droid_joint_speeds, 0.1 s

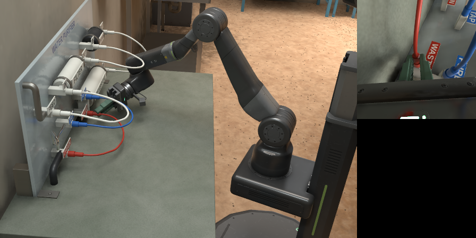R joints -3 48 70 82 61 -40, 683 216 54, 33 89 -33, -18 40 90, 12. Torso joints 292. Base. Camera -177 1373 890, 36 -78 -52, -90 -44 5

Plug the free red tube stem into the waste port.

[0.00, 0.01, -0.02, -0.02, 0.01, 0.01, 0.73, 0.000, -0.003, -0.001, 0.00]
